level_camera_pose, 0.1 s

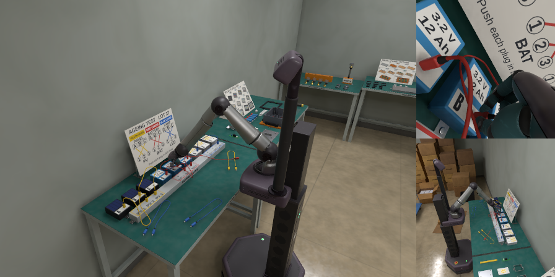R -199 974 1472, 22 89 39, -84 -3 54, 0, tips 16 40 124, 16 60 125, 7 45 63, -10 43 56, -22 41 51. Base. Camera 1040, 0 47 88, 100 0 0
R450743618522589539416497554000t500500500i500500500m500500500r500500500l500500500 B500500500

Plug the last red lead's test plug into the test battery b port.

R451747618523589539416498554000t505528486i506469485r500499500l500500501
